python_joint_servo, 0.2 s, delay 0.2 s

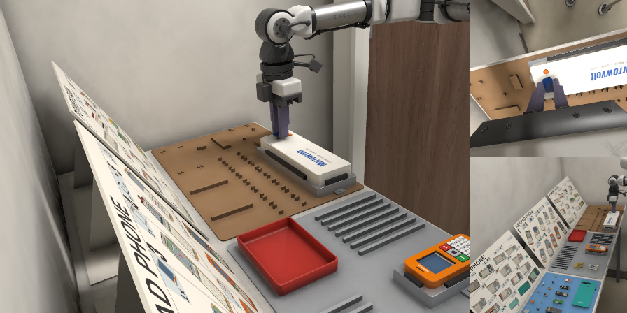R joints 97 90 -91 115 -90 88 -6, 588 -284 63, 0 0 -100, -41 91 0, 18. Torso joints 616. Base. Camera 670 556 405, 3 -90 -43, -99 2 -10
arm.servo_j([1.686, 1.579, -1.593, 2.003, -1.577, 1.545, -0.108])
arm.gripper.move(0.018)
torso.move(0.616)
base.move(0.000, 0.000, 0.000)

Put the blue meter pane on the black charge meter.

arm.servo_j([1.693, 1.568, -1.602, 2.006, -1.588, 1.530, -0.106])
arm.gripper.move(0.024)
